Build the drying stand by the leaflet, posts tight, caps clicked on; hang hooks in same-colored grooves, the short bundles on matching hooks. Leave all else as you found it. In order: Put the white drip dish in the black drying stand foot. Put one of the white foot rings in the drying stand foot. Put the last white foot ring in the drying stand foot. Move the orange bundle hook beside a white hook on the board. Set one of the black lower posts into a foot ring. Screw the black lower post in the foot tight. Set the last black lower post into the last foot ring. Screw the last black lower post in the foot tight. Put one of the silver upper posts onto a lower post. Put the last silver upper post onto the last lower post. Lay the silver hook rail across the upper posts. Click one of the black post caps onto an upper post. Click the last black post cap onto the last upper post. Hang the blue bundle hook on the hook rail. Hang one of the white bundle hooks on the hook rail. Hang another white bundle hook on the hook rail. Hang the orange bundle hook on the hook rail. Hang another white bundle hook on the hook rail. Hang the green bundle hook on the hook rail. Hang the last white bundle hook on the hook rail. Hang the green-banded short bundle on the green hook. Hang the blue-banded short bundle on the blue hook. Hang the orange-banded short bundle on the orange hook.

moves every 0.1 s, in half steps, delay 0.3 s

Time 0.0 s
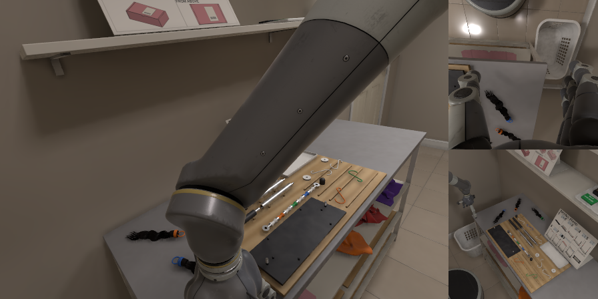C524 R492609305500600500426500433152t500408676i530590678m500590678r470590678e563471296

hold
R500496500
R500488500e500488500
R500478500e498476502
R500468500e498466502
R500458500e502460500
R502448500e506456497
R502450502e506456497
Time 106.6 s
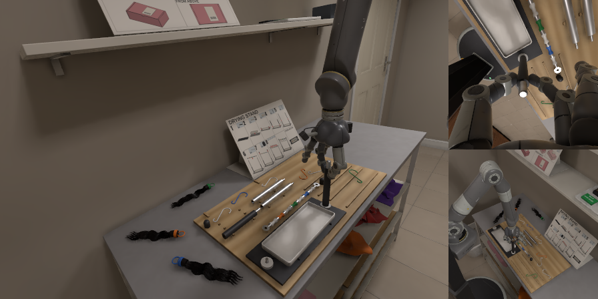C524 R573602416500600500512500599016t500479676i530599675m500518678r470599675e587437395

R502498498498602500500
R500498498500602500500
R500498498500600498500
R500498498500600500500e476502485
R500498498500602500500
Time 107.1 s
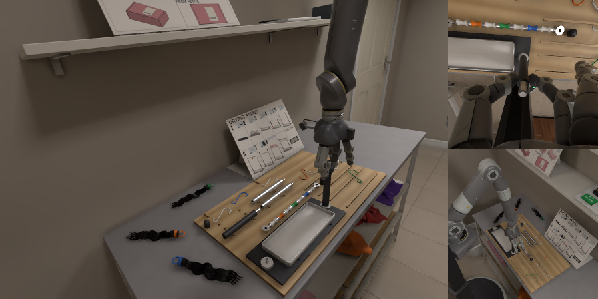C524 R573602416500600500590500544016t500479676i530599675m500518678r470599675e581437392

R500498498500600500500
R500498498500600500500e473506478
R500500498500602500500
R500500500500602500500
R500498500500600498500e460512468
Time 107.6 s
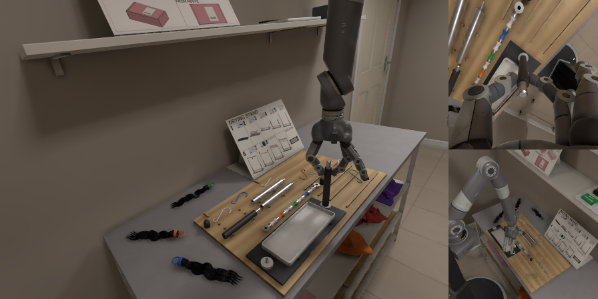C524 R573602416500600500591500458016t500479676i530599675m500518678r470599675e573438387

R500498500500600498500
R500500500500598500500
R500498500500562500500
R500498500500520500500
hold
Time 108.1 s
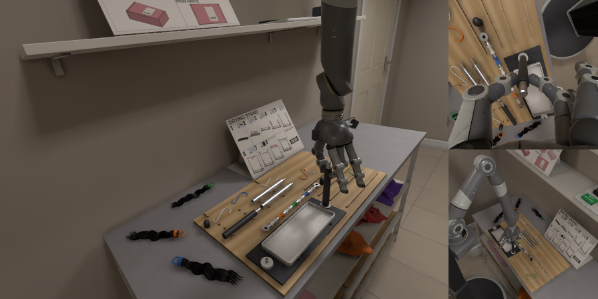C524 R573602416500600500505500400016t500479676i530599675m500518678r470599675e562442378

hold
hold
hold
hold
hold
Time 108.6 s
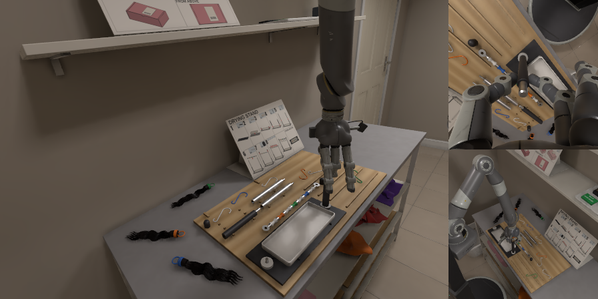C524 R573602416500600499496499400016t500479676i530599675m500518678r470599675e561442378

Rt500506498m500490497
R500500500500498500500t500501500m500499500
R500504500500488500500t500499500m500501500
R500510500502474500500t500497500m500502500
R500524500500448500500t500496500m500503500
R502538500500424500500t500496500m500504500
R500548500500412500500i500503498r500503498e544520576
R500550500500408500500i500514492r500514491
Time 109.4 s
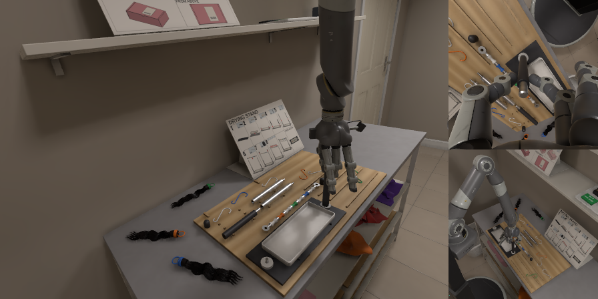C524 R573604416500600500519500402022t500476676i530599675m500521678r470599675e563443382

R500544500500420502500i500515491r500515490
R498534500500438502500i500513491r500516489
R498522500500466502500i500506495r500514490
R500514500i500505496r500510492
R502508500500500500500r500506495
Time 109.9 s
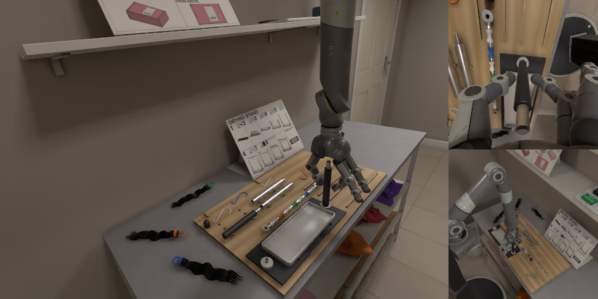C524 R573616416500600500579499439028t500473676i530612668m500524678r470611667e574450400

R500502500i500507494r500502498
Ri500512490
Rr500505496
Rt500505500i500509492m500495500r500503497
R502502500m500494500
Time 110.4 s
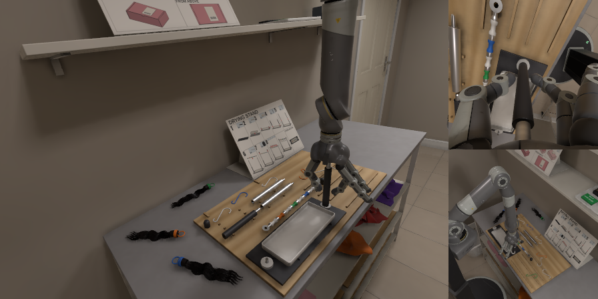C524 R573619416500600500585500447028t500473676i530616665m500524678r470621660e575452403

R500506500t500505500m500494500r500501499
R500508500t500505500m500494500
R500508500t500501500m500497499
R500510500t500508497i500497503m500486495r500497503
R500512500t500516493i500493506m500475488r500493506
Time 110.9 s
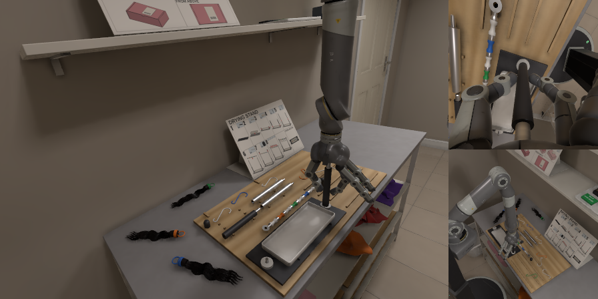C524 R573620416500600500585500447019t500478676i530625657m500520679r470625657e576453404

R500514500t500521491i500493506m500468484r500493506
R500514500i500492506r500492506
R500516500i500492506r500492506
R500518500500504500500i500492506r500492506
R500518500500522500500i500492505r500492505
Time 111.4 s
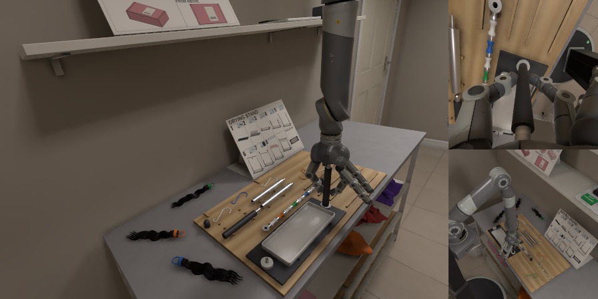C524 R573620416500600500585500447015t500479675i530618663m500518678r470618663e576453404

R500518500500540500500i500492505r500492505
R500518500500550500500i500492505r500492505
R500518500500552500500i500492505r500492505
R500518500500552500500i500492504
R500518500500552500500
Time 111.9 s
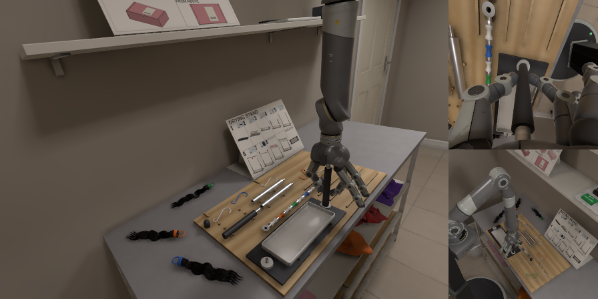C524 R573620416500600500572500430015t500479675i530607670m500518678r470607670e576453404

R500518500500546500500
R500518500500538500500i500496501
R500518500500532500500e508516517
R500518502498530500500e500514512
R498516502498530500500e495516507
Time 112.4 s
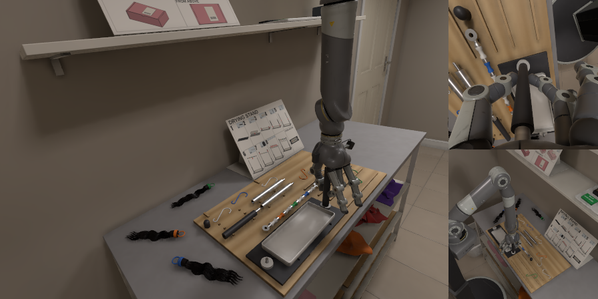C524 R573620416500600500530500405015t500479675i530597675m500518678r470600675e574453403

R495516505502528498500e489516505
R495516505500530502500e515514524
R495516505500528500500e502514512
R493516505502518500500e508512515
hold
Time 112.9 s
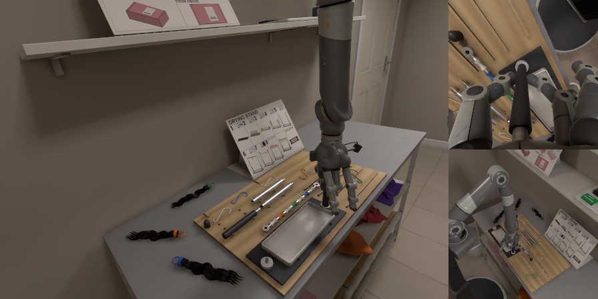C524 R574620415500600499504499400015t500477676i530594676m500515677r470600675e570454400

hold
R495516505t500517494m500478490
R495514505t500506498m500492497
R495512505t500499500m500501500
R495508505t500498500m500502500
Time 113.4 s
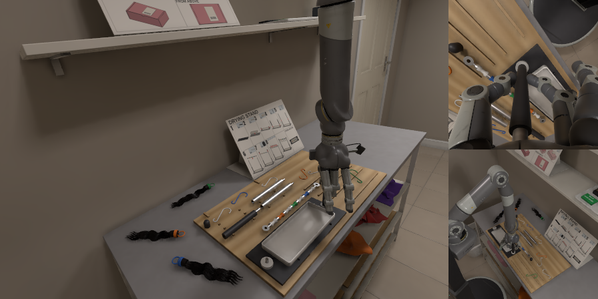C524 R574620416500600500497500400015t500477676i530594676m500515677r470600675e570454400

R493504505t500497500m500503500
R495498505t500496500m500503500
R495486505t500495500i500514493m500508500r500512493
R498472502t500498500i500517491m500508500r500514491
R500452498i500521488m500507500r500513491
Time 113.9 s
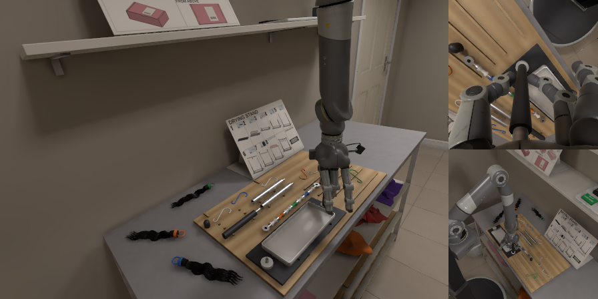C524 R573620416500600500496500400021t500474676i530594676m500519678r470600675e569453399

R500436500i500515490m500502500r500509493
R500424500i500512491r500512491
R500418500i500509493r500510492
R500420500m500499500r500507494
R500426500
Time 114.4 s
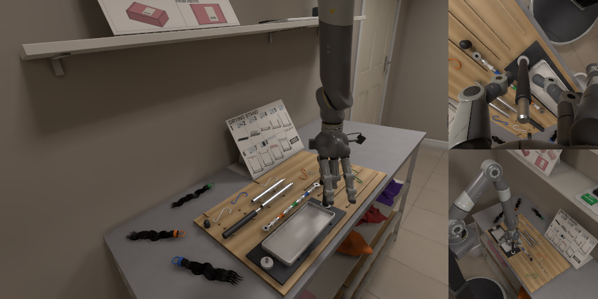C524 R573607416499600500496500400033t500471676i530617663m500527678r470615665e566443384

R500444500
R500462500r500501499e494486457
R500482500e488498472
hold
hold
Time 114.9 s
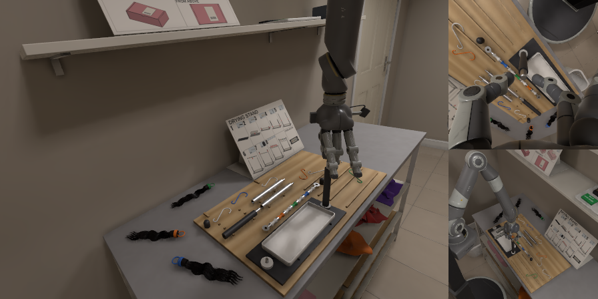C524 R573587416499600500496500400032t500471676i530625657m500526678r470624657e567432367

R502500502
R496500499500496500500t500503499m500497500
R476498495498482502500t500505499m500495499r500499501
R453498488497464504500t500503500m500498500r500501500
R428498482497446508500t500504499m500495499r500499501
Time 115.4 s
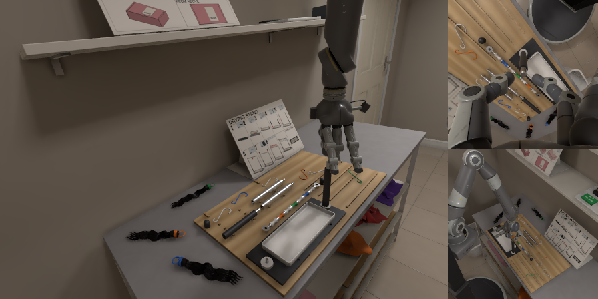C524 R573586416500600500497500400031t500472676i530624657m500526678r470625657e566432366

R410498478495430509500t500499500m500501500r500500499
R404500477496420512500t500499500
R404506479498414516500m500502501r500504497
R410508482498412518500r500503497
R419512485500412518500r500504496e512510546
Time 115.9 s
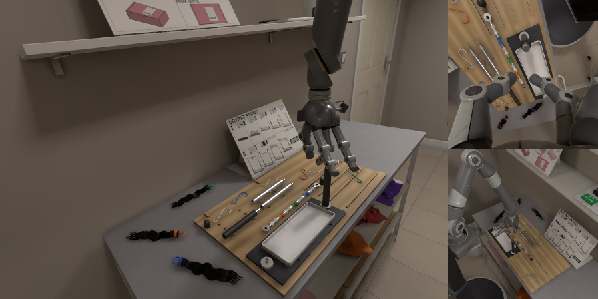C524 R552586411494600495551498414025t500475676i530624657m500523677r470621660e566432365

R429516487501412520500r500501499e517512555
R437520490503412525500r500501499e516518561
R448524495505414525500e520524565
R456528498507414525500
R464532501507414527500
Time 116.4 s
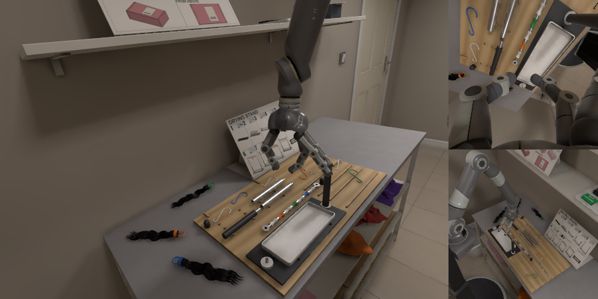C524 R530590407485598486598512483026t500474676i530624657m500524678r470625657e568436377

R467534502508416529500
R467538502510418530500
R467542504514418532500
R467546504516418532500
R467548504516418532500
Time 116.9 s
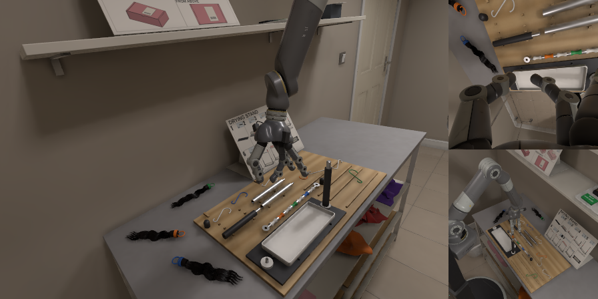C524 R520598406477595479578531555026t500474676i530624657m500524678r470625657e574446396

R467552504518418535500
R465554504517420537500
R465556504519422539500
R465558504521426539500
R469554504520436535500
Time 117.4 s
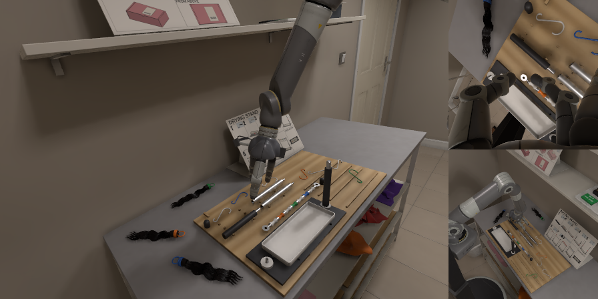C524 R510611407468590471502531595026t500474676i530624657m500524678r470625657e581466416

R475546503518448529500
R484534502513462522500
R490522501508476515500
R496510501505488509500
R500504500
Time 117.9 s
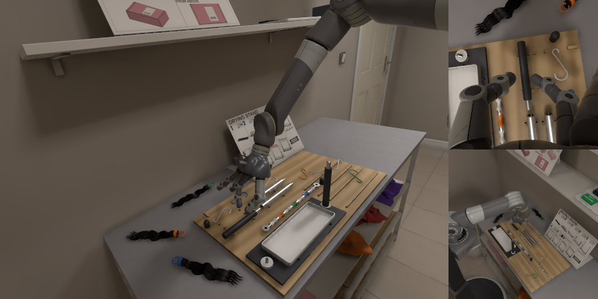C524 R500625408461585464437503577026t500474676i530624657m500524678r470625657e587488426

hold
hold
hold
hold
hold
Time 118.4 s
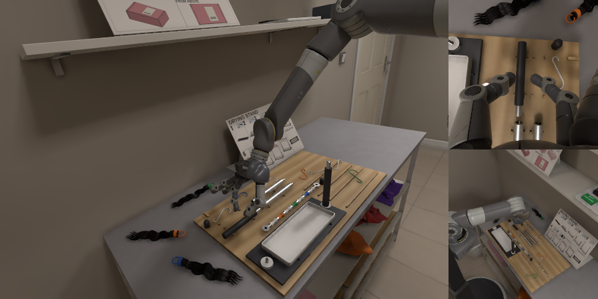C524 R500626408459584464432499574026t500474676i530624657m500524678r470625657e589491427

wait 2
R499520496
R499538492500502500500
R499542494
R500534498
R502524500
R502514500
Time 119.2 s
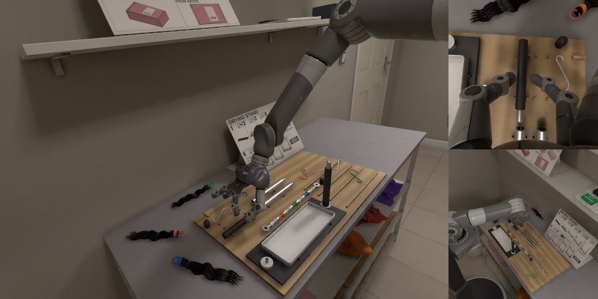C524 R499634407459584464433500574026t500474676i530624657m500524678r470625657e587496427

R500508500
hold
R500504500
hold
Rt500503501m500496500
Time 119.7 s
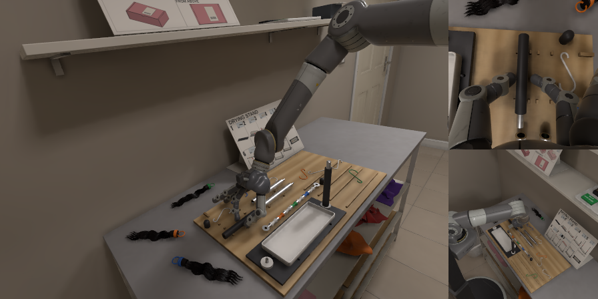C524 R500636407459584464433500574026t500475675i530624657m500524678r470625657e587499428

Rt500510501m500495500
R500502500m500495500
R498504502502500500500t500505500m500495500
Rm500498499
Rt500508496i500498501m500490496r500497503
Rt500514494i500495504m500483492r500493506
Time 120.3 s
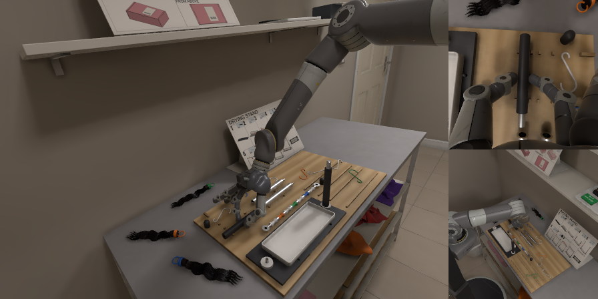C524 R500636406460584463433500574018t500478677i530624657m500520679r470625657e587499427

Rt500517493i500492506m500478491r500493506
Ri500492506r500492506
Ri500492506r500492506
Ri500492505m500480492r500492506
Ri500492505r500492505
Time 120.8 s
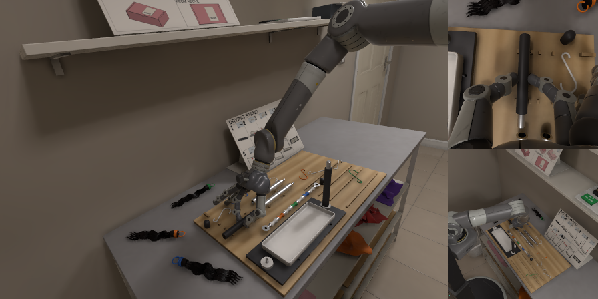C524 R500636406460584463433500574015t500479676i530616664m500518677r470617664e587499427

Ri500492505r500492505
Ri500492505r500492505
Ri500492505r500492505
Ri500492504r500492505
Ri500492504r500492505
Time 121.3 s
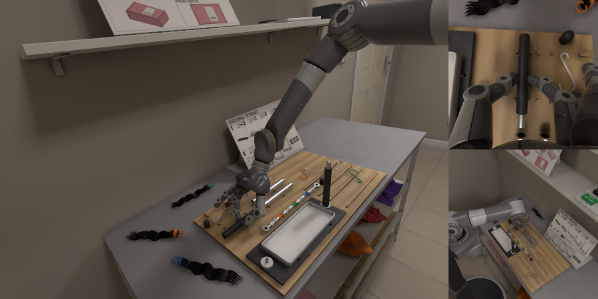C524 R500636407459584464433499574015t500479676i530604671m500518677r470611667e587499427

R500500500
R502484500
R502466498500500498500i500498501r500492505
R501456494503500496500t500513495m500482493r500492505
R502456488507498495500t500511496m500484494r500492504
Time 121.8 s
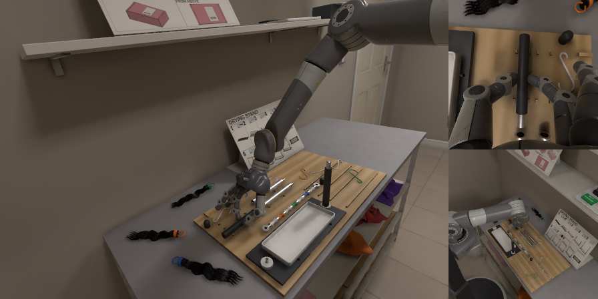C524 R500634407459584465433499574015t500480676i530596676m500518678r470605671e587497428

R505462478517496490500t500512495m500482493
R510464469524494487500t500514495m500480492r500497501
R510470467526494485500t500515494m500479491r500497501e423412425
R508478471526496485500e420424415
R508482471526494485500e418434404
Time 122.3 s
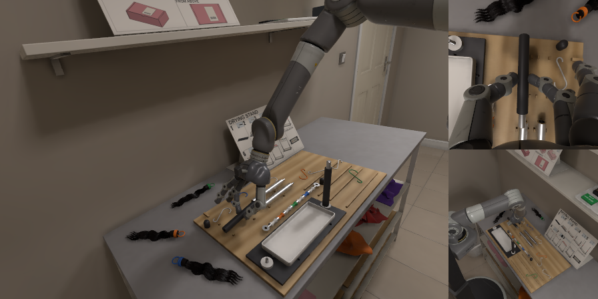C524 R502623402467591476431494572015t500480676i530595676m500518678r470596676e578478419

R508482471524494485500
R508482471524496485500
R508484471524496485500
R506486471524494485500
R508488471522494485500e444478374
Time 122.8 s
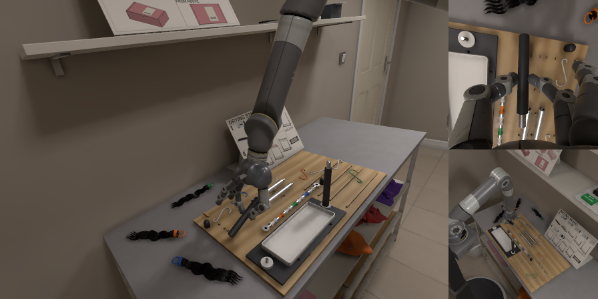C524 R505618394480598497426487567015t500480676i530595676m500518678r470594676e558460393

R508488471522496485500e454486377
R508488469524496483500e458492371
R506486467524494483500e463500366
R507488465524494483500e471506367
R507490463527494481500e478514376
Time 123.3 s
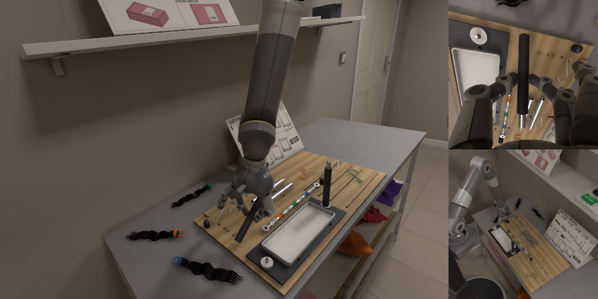C524 R507615386493598516421484560015t500480676i530595676m500518678r470594676e544455361

R507490463527494481500e485518385
R508488455533494476500e489528382
R508484442543492467500e491546368
R504482436548490460500e494566364
R504482436550490458500e497584372
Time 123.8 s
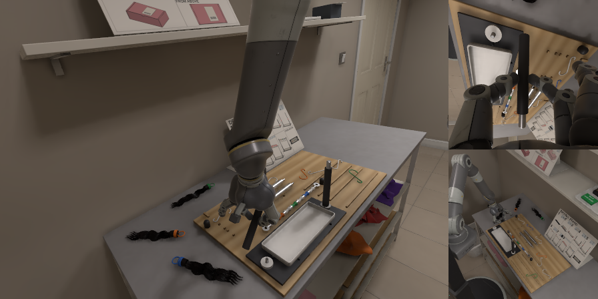C524 R510611376510591541415486551015t500480676i530595676m500518678r470594676e539458329

R504484440548492460500e501596383
R503488448541494465500
R503498460530496472500
R503512480516498484500
R503518494507498493500
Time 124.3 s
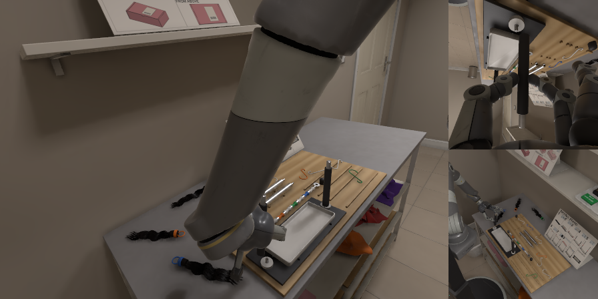C524 R511606362531562572409497542015t500480676i530595676m500518678r470594676e539478298

Rt500510497i500499500m500484494
Rt500506498m500490496
hold
hold
R502502502
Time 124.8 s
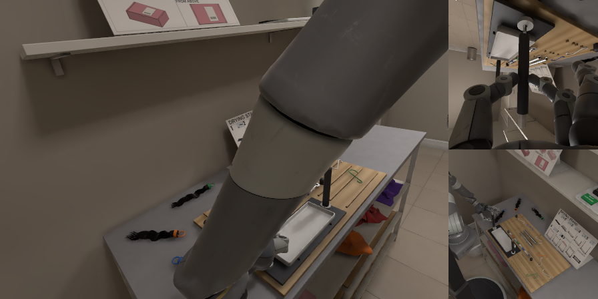C524 R511608359534554577408501540016t500480676i530594676m500519678r470594676e538487294

R502504502502502502500
R502504502
R502504502500502502500
R502504502500502502500
R502506502
R500508500
